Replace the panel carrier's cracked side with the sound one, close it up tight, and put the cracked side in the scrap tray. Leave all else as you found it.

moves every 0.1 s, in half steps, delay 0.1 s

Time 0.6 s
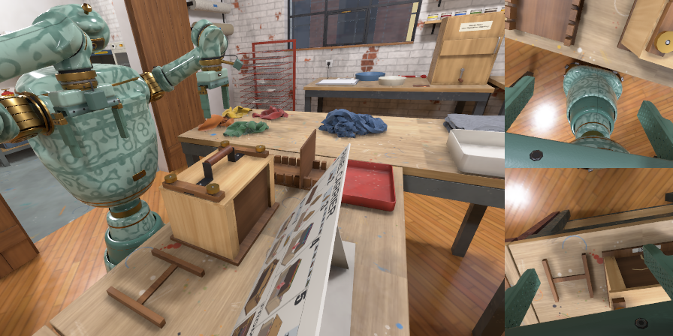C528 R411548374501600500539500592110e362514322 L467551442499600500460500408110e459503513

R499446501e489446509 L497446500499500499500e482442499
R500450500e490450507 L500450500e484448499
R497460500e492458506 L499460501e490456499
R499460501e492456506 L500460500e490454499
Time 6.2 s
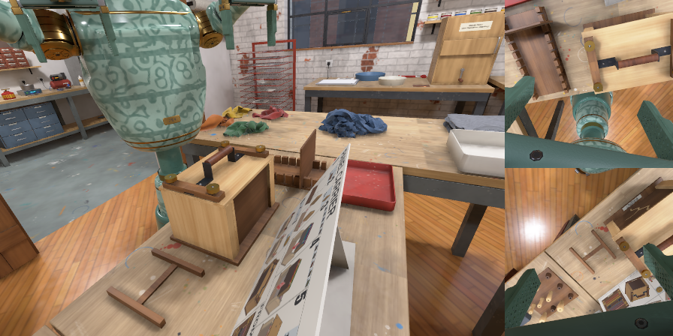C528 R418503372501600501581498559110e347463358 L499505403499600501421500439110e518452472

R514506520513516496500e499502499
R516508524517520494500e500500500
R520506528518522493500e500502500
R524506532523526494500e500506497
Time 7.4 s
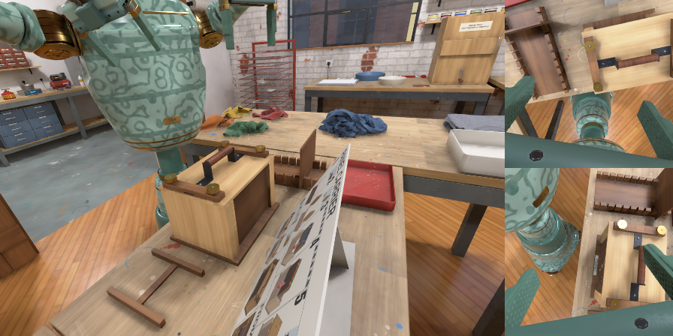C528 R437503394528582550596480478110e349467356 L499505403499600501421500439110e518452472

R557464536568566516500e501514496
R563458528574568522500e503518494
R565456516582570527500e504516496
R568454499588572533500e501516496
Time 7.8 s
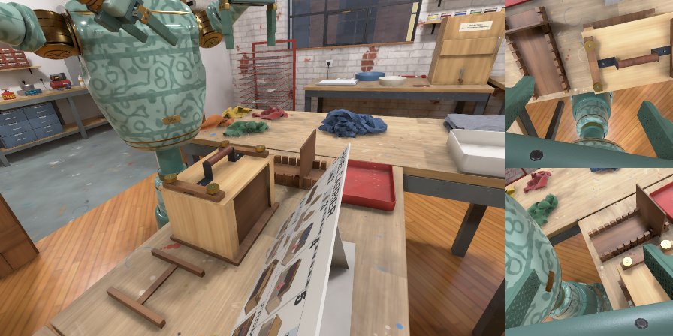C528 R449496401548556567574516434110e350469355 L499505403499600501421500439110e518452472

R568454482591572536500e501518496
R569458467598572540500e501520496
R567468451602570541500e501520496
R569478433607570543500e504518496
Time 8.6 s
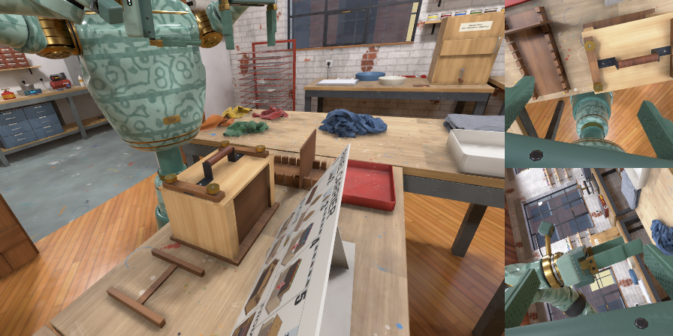C528 R479485376594509533485597517110e353475354 L499505403499600501421500439110e518452472

R546528361594580522500
R530544372585576522500e532524495
R511562388582574524500e534522497 Le499498501
R493580407578572529500e535522498
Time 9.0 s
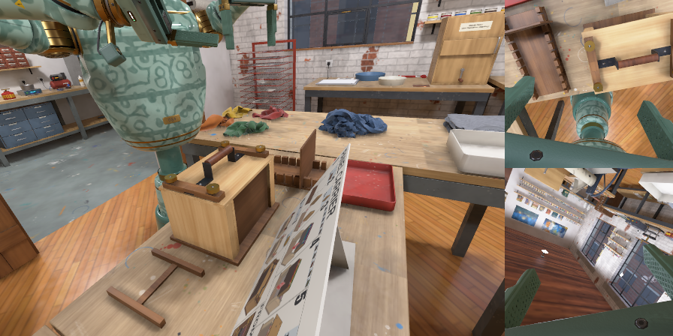C528 R487492348597519486500560580110e360478353 L499505403499600501421500439110e518451472

R479592430574568530500e535518498
R468594449567564532500e534514500
R459592465561558535500e533516501
R450584477554554536500e534514502
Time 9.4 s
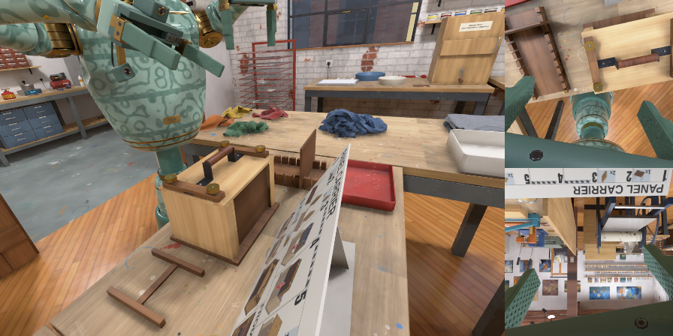C528 R483511335576552462535516592110e366481353 L499506403499600501421500439110e518451472

R447570485547546538500e528512502
R445562494540540539500e530510504
R443552501537532539500e527510504
R448536508533526535500e524508504
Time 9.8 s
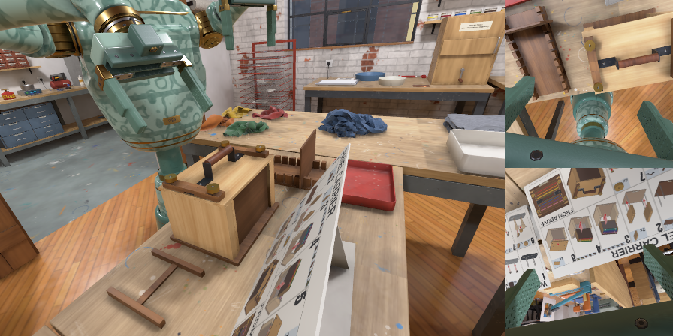C528 R472525332546581465561500579110e372485353 L499505403499600501421500439110e518452472

R448536516530520535500e521514504
R452526518527516532500e521514504
R459518519526510528500e518512504
R463514520523508525500e518510504
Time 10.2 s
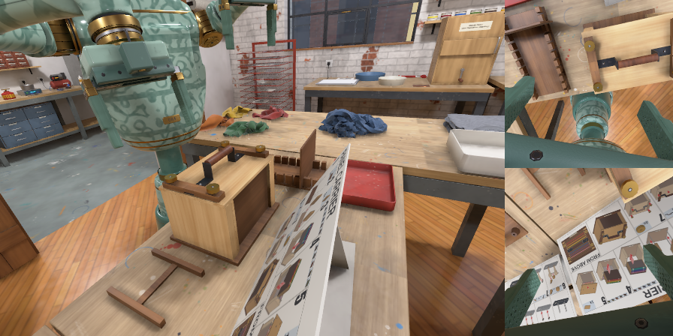C528 R461532335522595479572499570110e376487354 L499505403499600501421500439110e518451472

R468510519520506522500e517504503
R475506517519502518500e514502503
R478504514516500515500e511506503
R482500513513500513500e511504503
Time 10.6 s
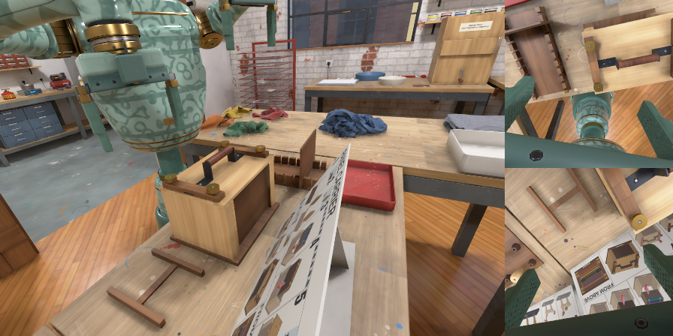C528 R455534338507600493574499567110e379489354 L499505403499600501421500439110e518452472

R485502510510500510500e509508503
R490500507507500507500
R494500506504500504500
hold
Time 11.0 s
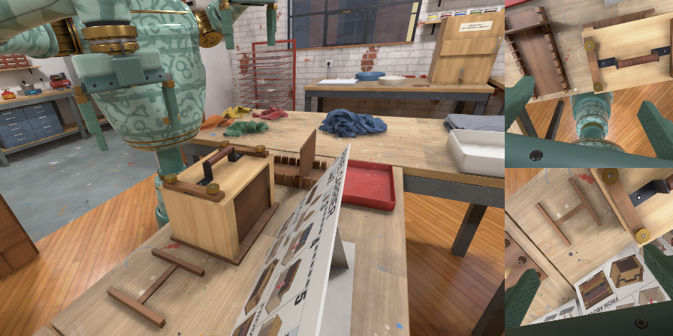C528 R453535340501600500574500567110e381490355 L499505403499600501421500439110e518451472

hold
R501502501500502500460 L499500501500504500460
R514516508500516500460 L496506501500518500460
R531538514499534501460 L493516504500538500460
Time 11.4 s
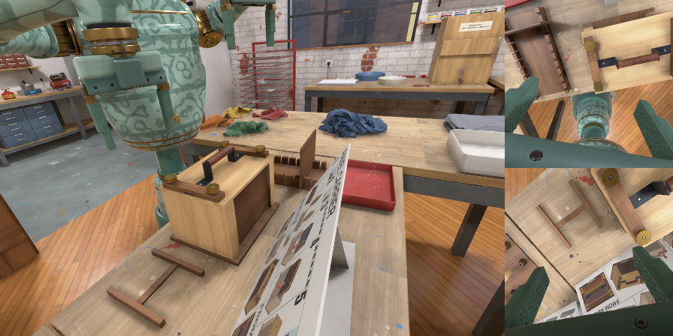C528 R453535341500600500575500566074e381490355 L499505403499600501419500441086e518451472

R551562522499554501474 L489528506500562500473
R567578529500568500500 L486534509500580500500
R574584530499574499500 L483540509500592500500
R570582529499570499500 L480542509500598500500
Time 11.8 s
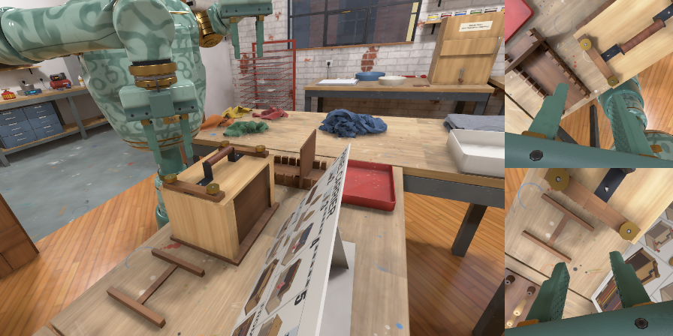C528 R464549345499600501595501530044e391494359 L497512404500600501401500486044e521458471

R555566523499556499500 L480542509499600499500
R537546517499540499500 L480542509499602499500e515566493
R520524508499522499500 L480542509500602500500e514570494
R506506503499508499500 L480542509500600500500
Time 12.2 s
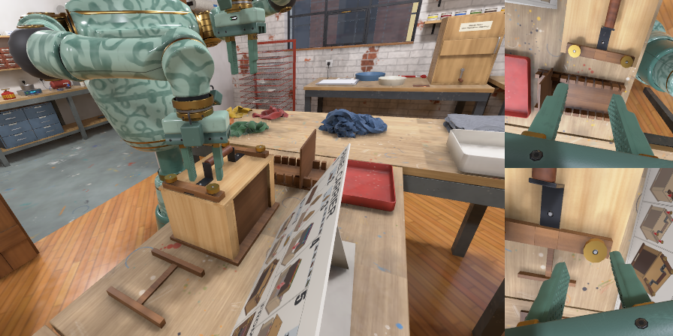C528 R475562350499600500600501493044e404500366 L493521406500600500418500557044e524470470

R500498500 L479542507500600500500
L479542510500602500500
L479542510500602500500
L480542509500600500500e497570494
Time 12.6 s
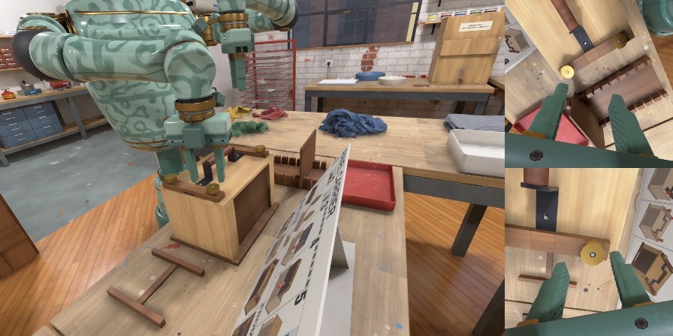C528 R475562350500600500600500492044e404500366 L489530407500600500477500597044e526484468

L480544509501600499500
L480544509500602497500
L480542509499602499500
L479542510500600500500
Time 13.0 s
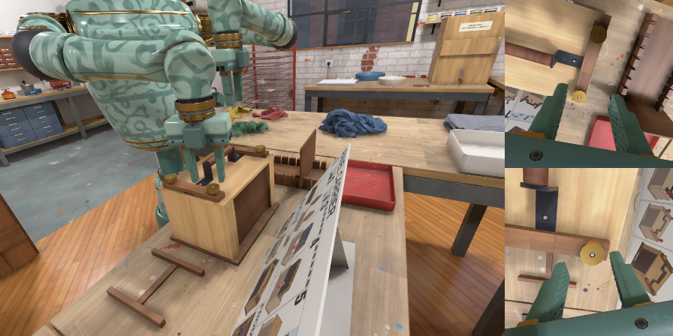C528 R475562350500600500600500492044e404500366 L485539409500600500550500587044e525498467

L480542509500598500500e482570499
L480542509500600500500e477574500
L480542509500600500500e479562504
L480542509500602500500e480550506
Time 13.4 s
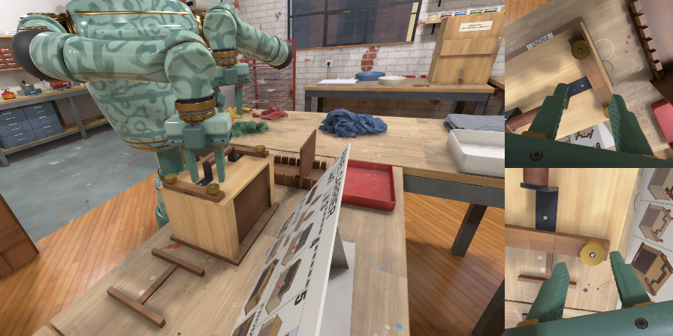C528 R475562350500600500600500492044e404500366 L481548411500600500595500531044e521512467

L482542510499600499500e485542507
L482542510499600499500e487536507
L482540510500594500500e486532506
L482536507500586500500e485532507
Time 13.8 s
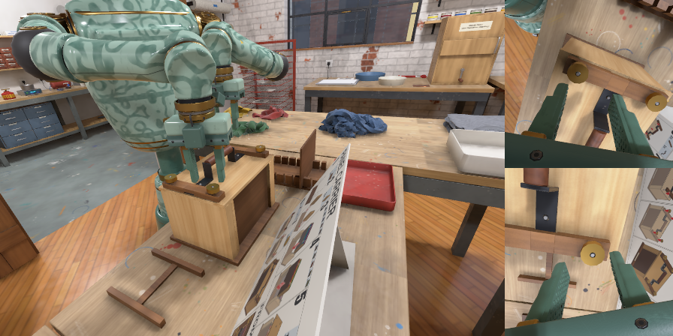C528 R475562350500600500600500492044e404500366 L477557413500600500592500460044e518521469

L486528506500568500500e489522506
L490518504500546500500
L496508504500524500500
hold
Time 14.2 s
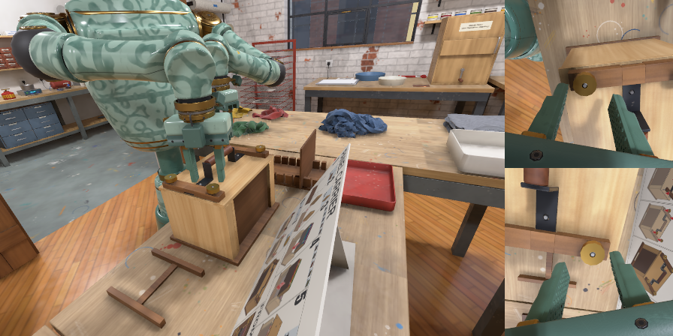C528 R475562350500600500600500492044e404500366 L474562414500600500566500425044e515526470

L500500500
hold
R501502501 L499502501
R504514501 L499514504
R506526503 L497528509
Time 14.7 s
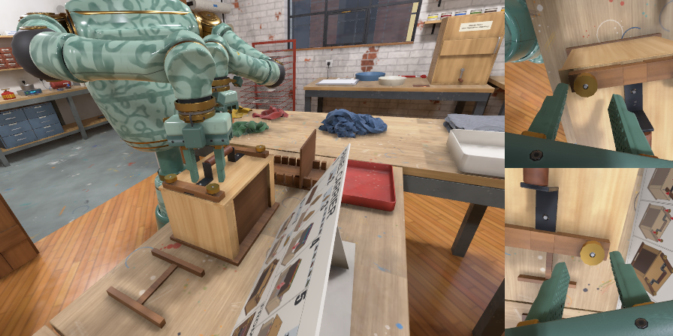C528 R475562350500600500600500492044e404500367 L474562414500600500565500424044e515527470

R504530504 L499534507
R501528501 L499530504499500499500
R500516500 L499518501
R499506501500492500472 L499506501500492500472
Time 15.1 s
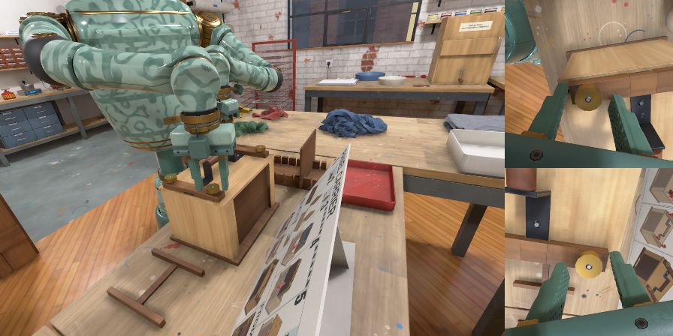C528 R476568350500600500600500492044e406504369 L474569415500600500565500424044e513532473

R500500503500450500500 L500500500500450500500
R500500500500406500500 L500498500500406500500e513482496
R500498500501382499500 L500498500500382500500
R499498501501376499500 L500498500500378500500
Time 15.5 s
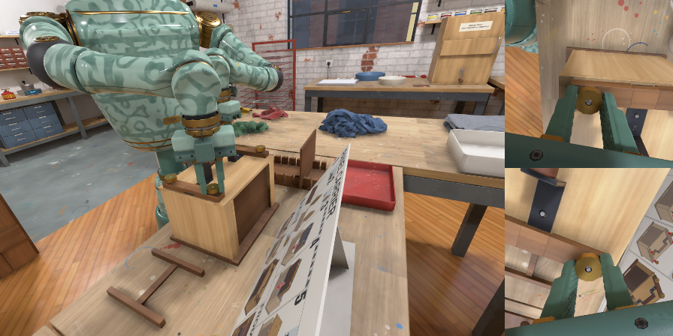C528 R476569350500600500597500525025e406505369 L474570415500600500586500450025e514531473

R499498501501376499500 L500498500500378500500e514476497
R497498500500378500500 L500498500500376500500
R497498500501378499500 L500498500500376500500
R499498499501378499500 L500498500499378499500e511478497
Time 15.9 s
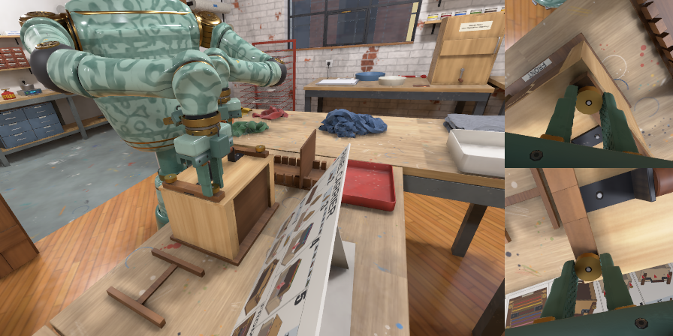C528 R476569350500600500540500591025e406507370 L474570415500600500593500536025e517526472

R499498499500378500500 L500498500499378499500
R497498497500378500500 L501498499499380501500
R497498497500378500500 L501498499499378501500
R497498497500378500500e499500499 L501498499497376500500e508480497
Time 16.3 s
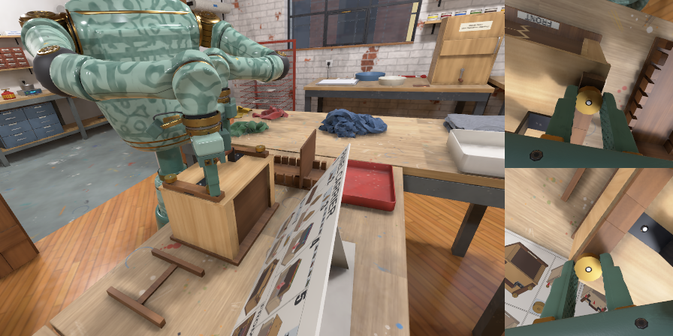C528 R476569351500600500454500589025e406509370 L474570415500600500531500595025e519521471

R499498496500378500500 L501498499499376499500
R499498496500378500500 L501498499499380499500
R499498496499378499500 L500498500499380499500
R500498494499378499500 L500498500499378499500e506482497
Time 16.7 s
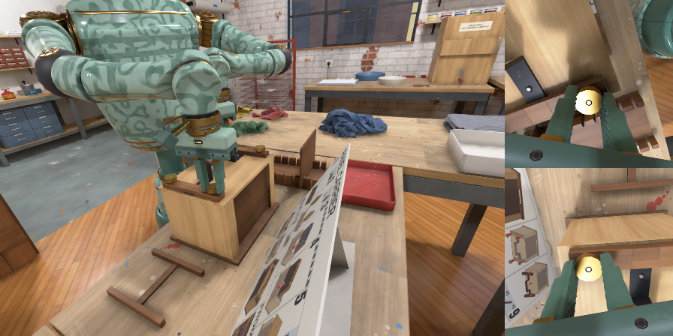C528 R476569351499600500402499520025e406510371 L474570415500600500445500584025e521516469

R500498494501380499500 L500498500497378500500
R500498494501378499500 L500498500497378500500
R501498496500378497500 L500498500500378500500
R501498496500378497500 L500498500500378500500
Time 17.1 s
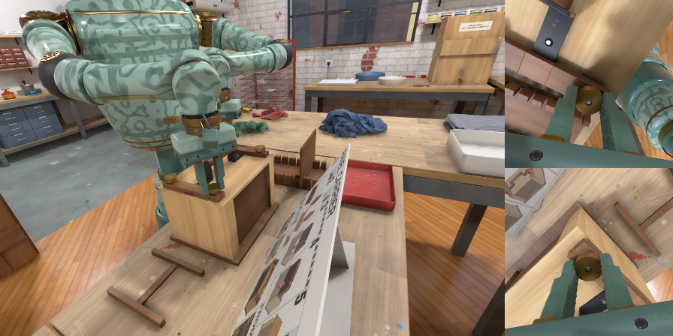C528 R476569351499600501423500436025e407511371 L474570415500600499400500510025e522512469

R501496496500378497500 L500498500499380501500e504482496
R501496496500386497500e499500496 L500498500499386501500
R503496497500428497500 L500498500499428501500
R503498497501482499513 L500498500499480501513
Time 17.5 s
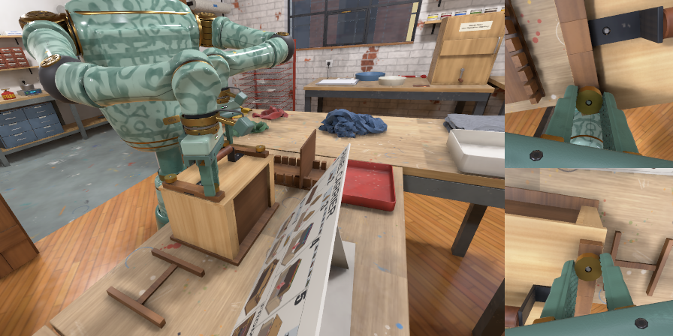C528 R476569351499600500499500400025e406512371 L474570415501600500429501430025e523507467

R503498497500546500500 L500498500499542501500
R500498500500594500500 L500498500500588500500
R499498501499618499500 L499498501500610500500e497522506
R499498501499622499500 L497500500500612500500
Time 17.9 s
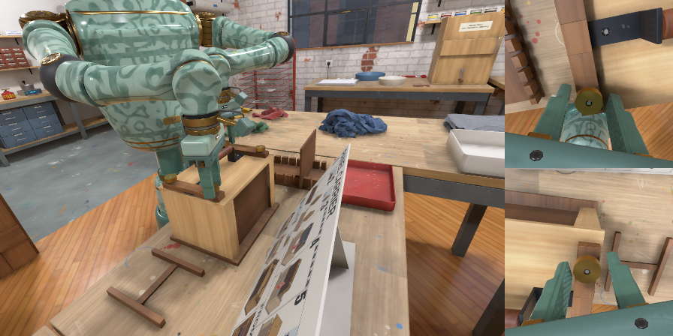C528 R476569350499600500477500403038e407512372 L474569415500600500416500446038e523508467

R499500501500622500500e501492496 L499500501501612499500
R500498500501622501500 L501500501501614499500
R500500500500620500500 L500500500500612500500e494522506
R499500501499622501500 L499500501500612500500
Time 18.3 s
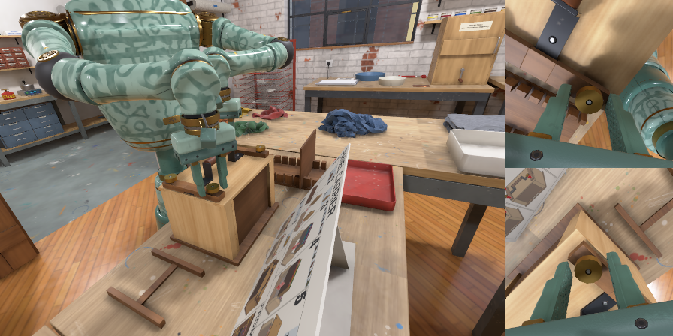C528 R476569350500600500410500457038e406511371 L474569415500600500403500525038e522512469

R499498501499622501500 L499498501500612497500
R500498500500622500500 L499498501500614497500e493522504
R499500501500620500500 L500500500500612500500
R499500501500622500500 L500500500500612500500
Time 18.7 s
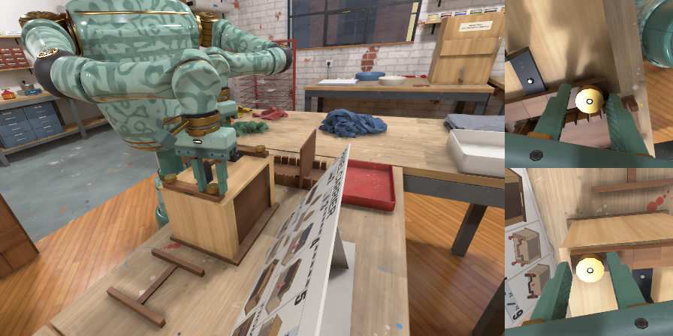C528 R476569350500600500410500543038e406510370 L474569415500600500453500588038e521516470

R499498501500622500500e500488497 L500500500501612499500e492522503
R499498501500622500500 L499500501501614499500
R500498500500622500500 L499500501500614500500
R499500501501622501500 L499500501500612500500
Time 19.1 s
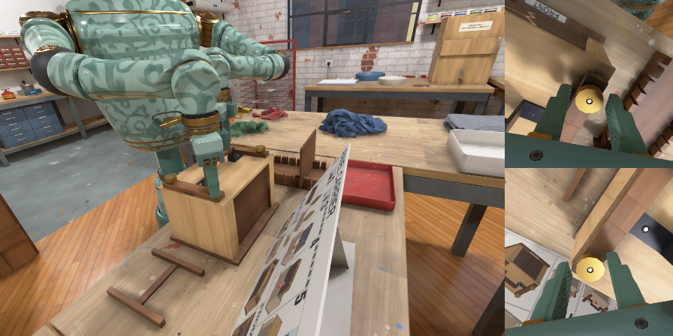C528 R476569350500600499477501597038e406508370 L474569415500600500533500594038e519521471

R499500501501620501500 L500500500499612499500e490524504
R499500501500622500500 L500500500499614499500
R500498500500622500500 L499500501500612500500e487526504
R500498500500622500500e501484496 L499498501501612499500
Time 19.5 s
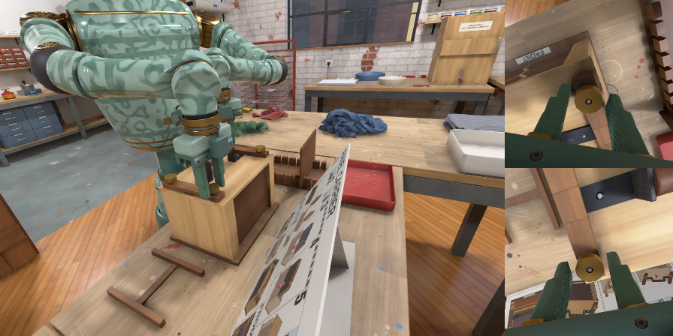C528 R476569350500600500560500580038e406507369 L474569415500600500592500540038e517525472

R499498501500622500500 L499500501501614499500
R499498501499620501500 L499500501500612500500e484524504
R499498501500624500500 L499500501500614500500
R500500503500614500500 L500498500500604500500
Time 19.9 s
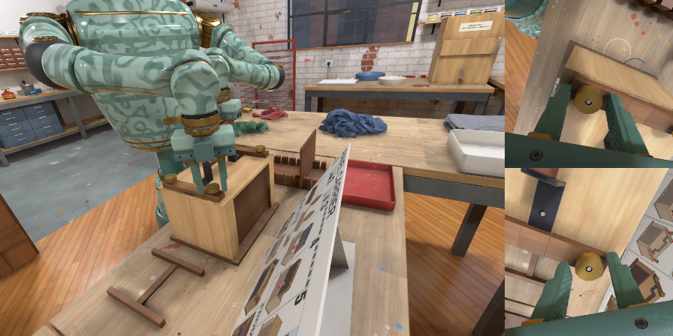C528 R476569350500600500600500503038e406504369 L474569415500600500591500459038e514530472

R499500501500572500500 L500500500500568500500e489516503
R500498500500526500500 L499500501
R500498500500504500500
hold
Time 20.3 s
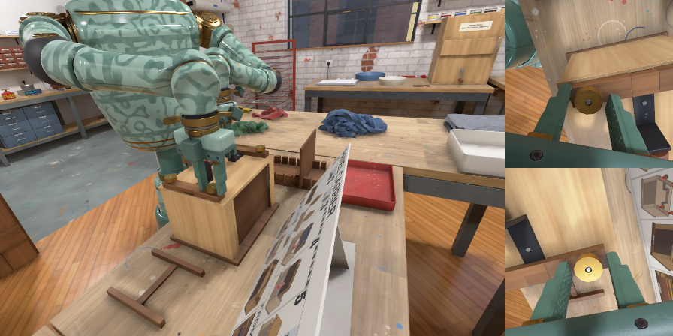C528 R476569350500600500587500451038e406503368 L474569415500600500560500420038e512533473

R499500501500492500478 L500500500500492500478
R499500501500450500500 L500500500500450500500
R499500501501406499500 L499498501500406500500e514480497
R499498501501382499500 L500498500500384500500
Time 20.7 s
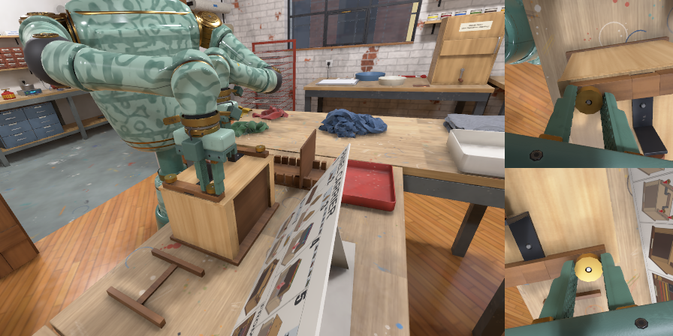C528 R476569350500600500593500463026e406504369 L474569415500600500571500430026e513532473

R499498501500378500500 L500498500500380500500
R499498501499378499500 L500498500499378499500e514476494
R499498501501380499500 L500498500499378499500
R499498501501378499500 L500498500500378500500
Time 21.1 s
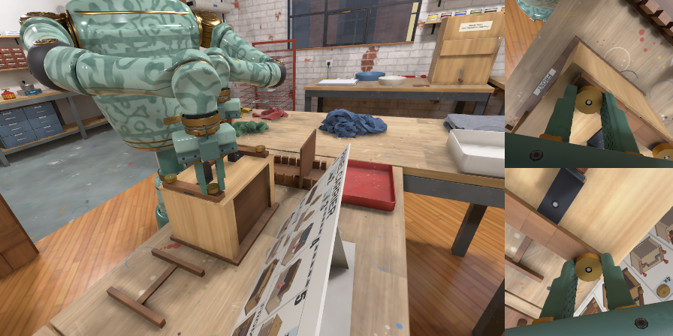C528 R476569350500600499588500548026e406506369 L474569415500600500600500509026e516527472

R499498501501378499500e500502503 L500498500500380500500e511476494
R499498501500378500500 L500498500500378500500
R497498500500380500500 L500498500500378500500
R497498500500380500500 L500498500500378500500e510478496
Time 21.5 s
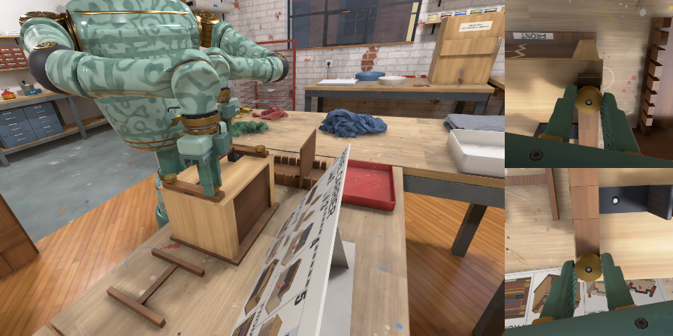C528 R476569350500600500518500598026e406507369 L474569415500600500556500583026e518522471

R499498499500378500500 L500498500499378499500
R499498499500376500500 L500498500499378499500
R499498499500378500500 L500498500499378501500e507478496
R499498499500378500500 L500498500499378501500
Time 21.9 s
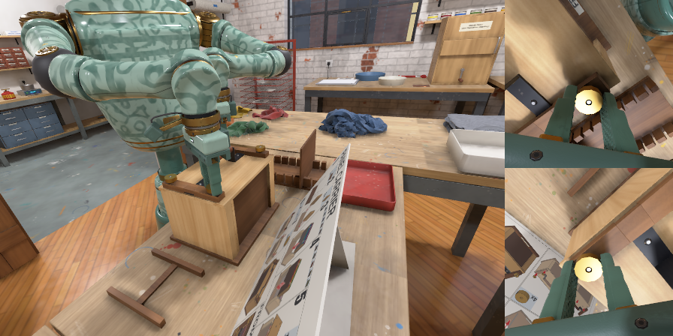C528 R476569351500600500435500576026e406509370 L474569415501600500471500596026e520517469

R499498499500378500500 L500498500497380500500
R499498499500378500500 L500498500499378499500e507482499
R500498497499380499500 L500498500500380500500
R500498497499378499500e499498499 L500498500499378501500
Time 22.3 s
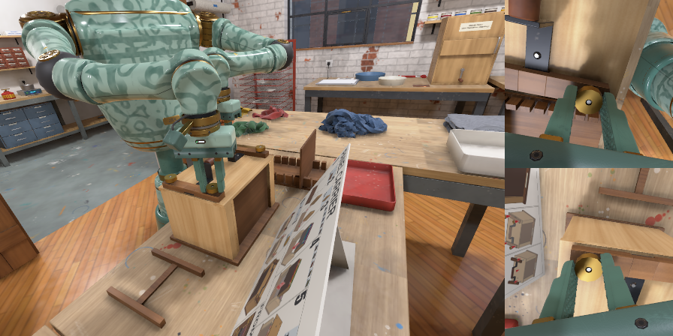C528 R476569351500600500400500498026e406511371 L474569415500600500407500537026e522512469

R500498497500378497500 L500498500499378501500
R500498497501380499500 L500498500499380501500
R500498497500378500500 L500498500500378500500
R501498499499378499500 L500498500499378501500e503482494
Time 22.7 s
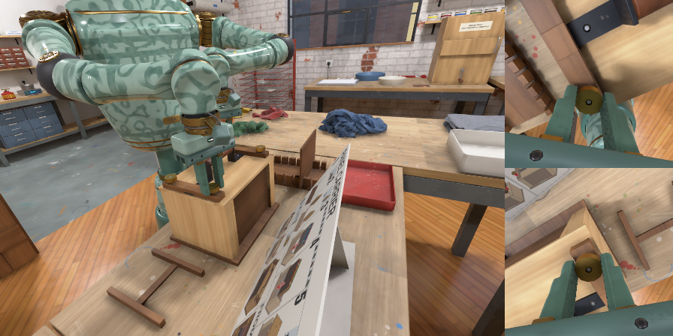C528 R476569351500600500439500421026e406511371 L474569415500600500413500451026e523508468

R501498499500386497500 L500498500499386501500
R501498499500428500500 L500498500499428501500
R501498499500480500512 L500498500500480500512
R501498499500544500500 L500498500500544500500
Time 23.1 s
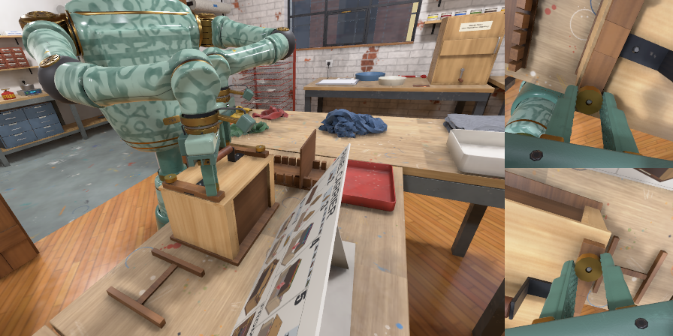C528 R476569350500600500509500400026e406513372 L474569415500600500469500405025e523504467

R500498500500594500500 L500498500500594500500
R500498503500618500500e497492494 L499498501500618500500e496524510
R500498503500622500500 L499498501501620499500
R499500501500622500500 L499500501501620499500
